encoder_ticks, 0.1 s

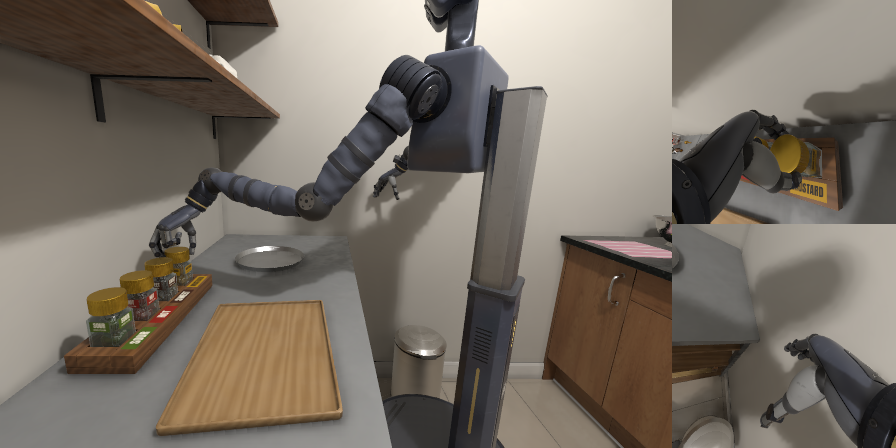R joints 102 85 -129 125 39 -44 63, 442 -360 221, 0 0 -100, 100 0 0, 96, tips 15 -12 123, 21 106 124, 4 106 125, -13 107 122, -28 104 102. L joints 31 19 11 66 -20 -78 55, 588 525 127, 0 0 -100, -31 -95 0, 54, tips 16 -9 124, 24 -79 125, 7 -79 126, -10 -40 66, -21 -39 60. Torso joints 882. Base. Camera -249 866 395, 61 -76 -22, -78 -63 2
3213,3020,576,3470,2494,1547,2765,96,15,-12,123,21,106,124,4,106,125,-13,107,122,-28,104,102,2400,2261,2172,2799,1821,1157,2672,54,16,-9,124,24,-79,125,7,-79,126,-10,-40,66,-21,-39,60,882,0,0,2048

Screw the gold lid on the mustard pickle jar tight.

3213,3019,576,3470,2494,1546,2766,96,15,-12,123,21,106,124,4,106,125,-13,107,122,-28,104,102,2331,2313,2175,2866,2010,1255,2419,37,18,-49,115,23,-63,122,6,-64,121,-10,-40,63,-21,-39,57,882,0,0,2048
